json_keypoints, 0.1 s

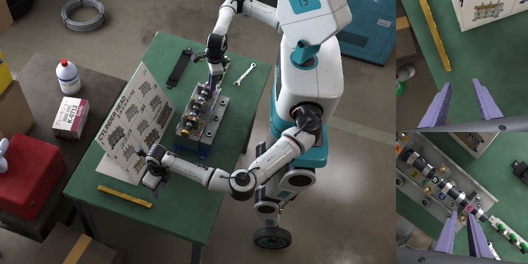R 386 -113 981, 0 0 -100, 28 -96 0, 21. L 550 376 921, 0 -1 -100, -43 -90 1, 45. Base. Camera 401 1168 2517, 1 -56 -83, -100 -8 4
{"right": {"points": [386.1, -113.6, 1100.6, 379.8, -93.6, 980.6, 391.4, -132.9, 980.5]}, "left": {"points": [550.5, 376.1, 1041.4, 536.1, 346.4, 921.6, 563.7, 404.7, 921.2]}, "base": [0.0, 0.0, 0.000]}

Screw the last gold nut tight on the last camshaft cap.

{"right": {"points": [386.3, -113.2, 1100.7, 371.4, -98.4, 980.8, 400.0, -127.8, 980.6]}, "left": {"points": [550.5, 376.2, 1040.9, 536.0, 346.4, 921.2, 563.7, 404.7, 920.7]}, "base": [0.0, 0.0, 0.001]}
